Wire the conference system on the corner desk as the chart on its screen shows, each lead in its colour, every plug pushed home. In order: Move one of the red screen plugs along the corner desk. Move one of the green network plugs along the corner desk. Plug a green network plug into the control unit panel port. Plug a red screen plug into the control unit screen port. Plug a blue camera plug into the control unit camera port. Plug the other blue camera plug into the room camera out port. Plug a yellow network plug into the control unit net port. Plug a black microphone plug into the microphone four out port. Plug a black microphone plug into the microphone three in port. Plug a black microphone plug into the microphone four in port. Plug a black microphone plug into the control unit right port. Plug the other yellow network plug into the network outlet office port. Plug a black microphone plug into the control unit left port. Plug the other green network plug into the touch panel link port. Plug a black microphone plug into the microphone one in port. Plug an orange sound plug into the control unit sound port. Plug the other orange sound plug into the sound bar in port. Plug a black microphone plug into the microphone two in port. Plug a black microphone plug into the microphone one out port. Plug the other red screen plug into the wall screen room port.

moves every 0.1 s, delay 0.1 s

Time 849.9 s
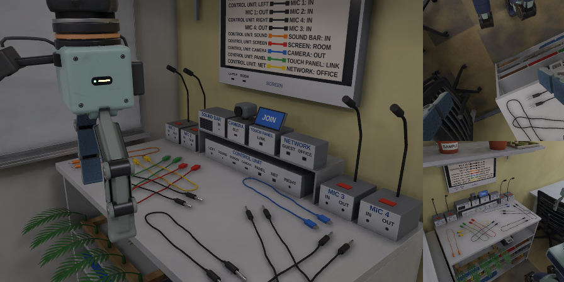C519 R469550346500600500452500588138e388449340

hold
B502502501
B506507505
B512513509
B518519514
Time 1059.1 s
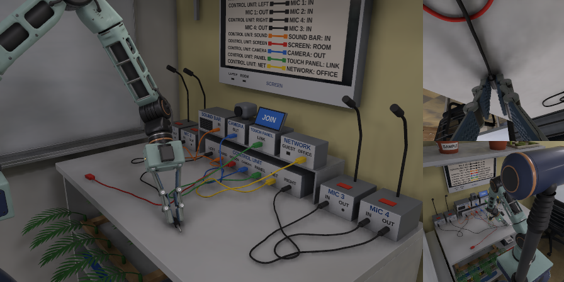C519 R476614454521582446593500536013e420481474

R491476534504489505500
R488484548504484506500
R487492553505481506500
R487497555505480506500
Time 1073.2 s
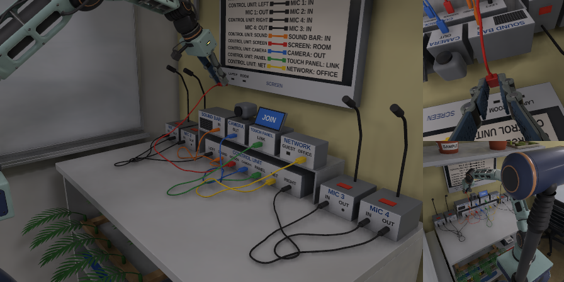C519 R508546561545580540434500575019e432482457

R518504512501501498500
R507503505
hold
hold
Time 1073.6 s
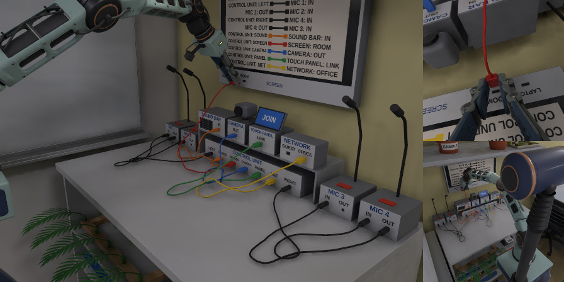C519 R516547567548578539437500577019e436491465

hold
R501501500
hold
hold
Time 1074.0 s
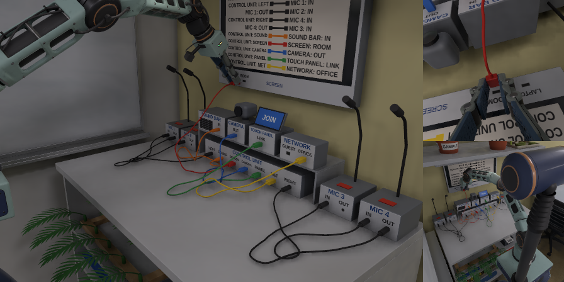C519 R516547567548578539436500577019e436491465

hold
R501499500
R503498501
R505498501501501500500
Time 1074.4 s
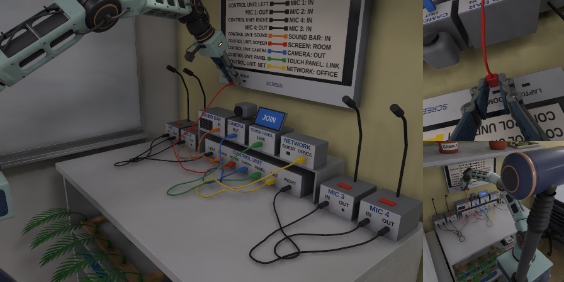C519 R517547567548578539436500577019e436491465

R505499501
R504500502
R504500504
R504500504
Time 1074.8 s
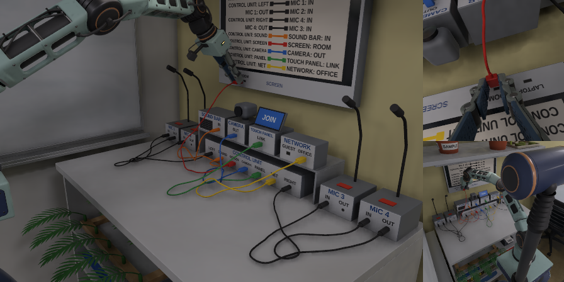C519 R519547567549578540437500578019e436493466

R504500504
R505500503
R505500503
R506501504
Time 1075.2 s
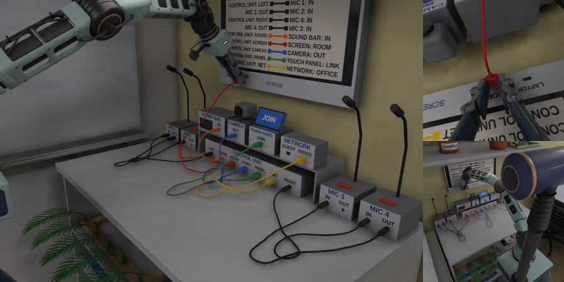C519 R520546569548578540437500578019e436496469

R507501505
R507501505
R508501506
R508501506
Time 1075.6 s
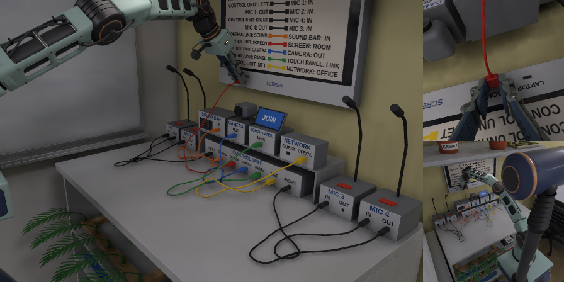C519 R521546570548578539437500578019e436499472

R510501507
R502502501500500500500
R502502501501500498500
hold
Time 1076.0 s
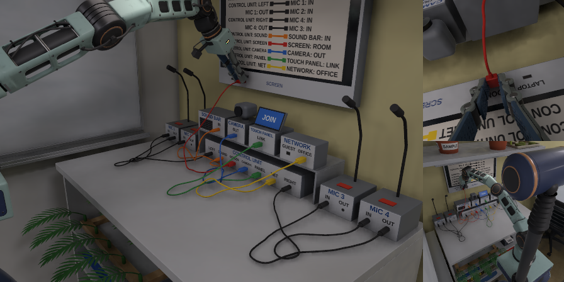C519 R522546570547579538437500578019e436501474

hold
hold
hold
R501501500500500500500
hold
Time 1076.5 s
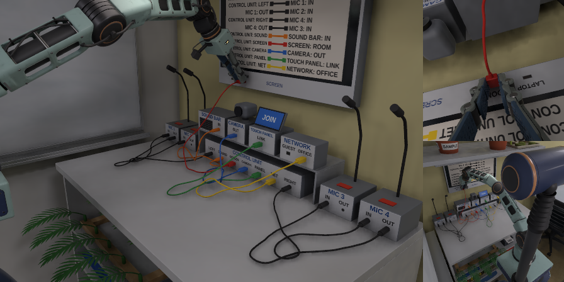C519 R522546570548579539437500578019e436499473

hold
hold
R500500500
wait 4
R500500500500500500517
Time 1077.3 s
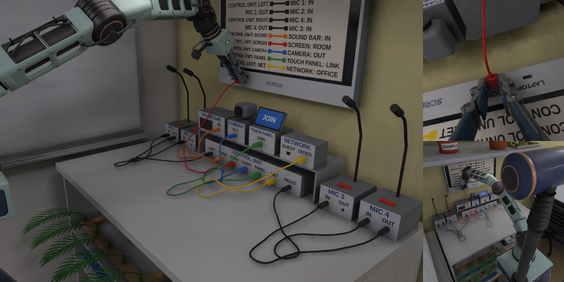C519 R522546570548579539437500578019e436499472

hold
hold
hold
R498495498501500500500
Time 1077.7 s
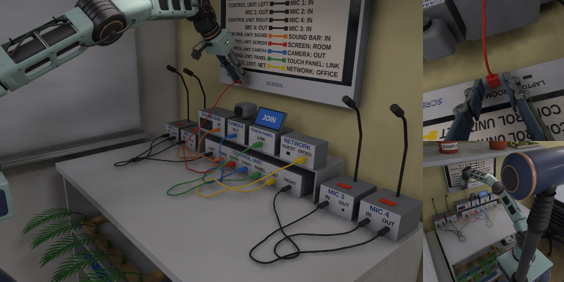C519 R522546570548579539437500578036e436499472

R493486494501500499500
R483480486
R473481478
R466487473
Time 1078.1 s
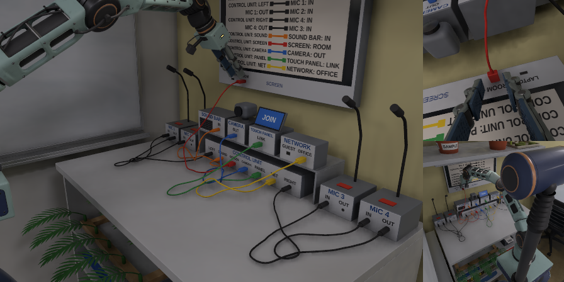C519 R516540566549578540437500578036e435491466

R462496470
R462503470e478465465
R465506472
R471507477
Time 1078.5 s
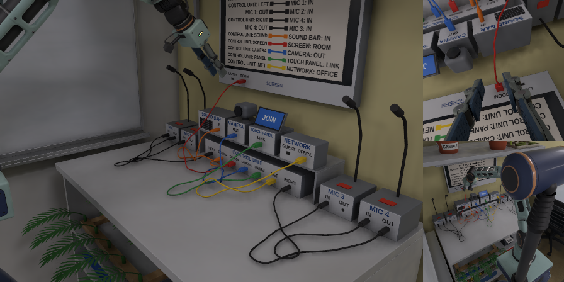C519 R500539553549577540437500578036e426472450

R478506484
R487504490
hold
R499500500500500501500
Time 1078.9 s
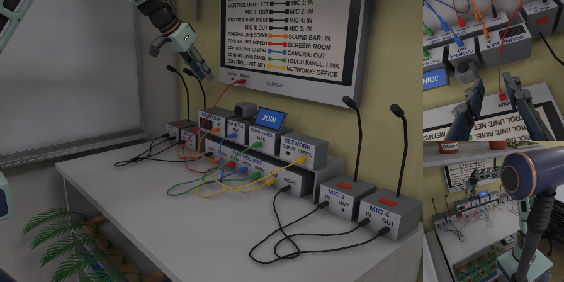C519 R492541546549578540437500578036e418465444

R500500501
hold
hold
hold
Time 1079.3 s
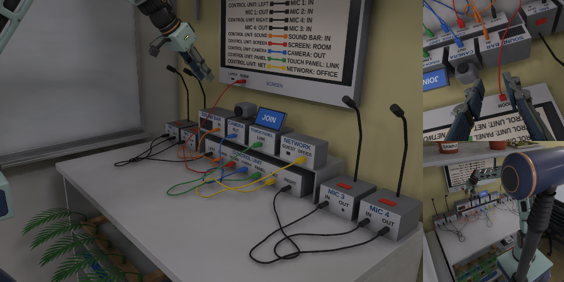C519 R492541546549578540437500578036e418465443

hold
hold
hold
hold
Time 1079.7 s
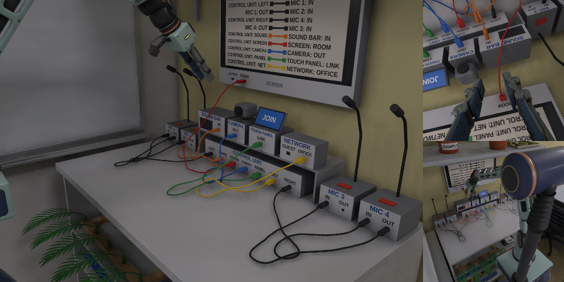C519 R492541546549578540437500578036e418465443

done
